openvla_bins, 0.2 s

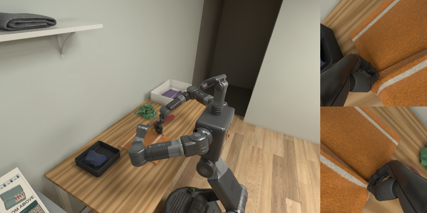R 4 230 1615, 30 91 31, -82 8 56, 0, tips 19 43 123, 22 58 127, 5 52 124, -13 48 122, -28 50 109. L -144 335 1419, 30 90 30, 82 -8 -57, 0, tips 18 -54 119, 22 -58 127, 3 -51 125, -12 -47 122, -28 -50 110. Base. Camera 1052, 5 -86 -50

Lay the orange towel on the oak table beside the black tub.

128 127 127 141 118 147 0 128 128 128 128 128 128 128 128 128 128 128 128 128 128 128 128 126 127 140 116 147 0 128 128 128 128 128 128 128 128 128 128 128 128 128 128 128 128 128 128
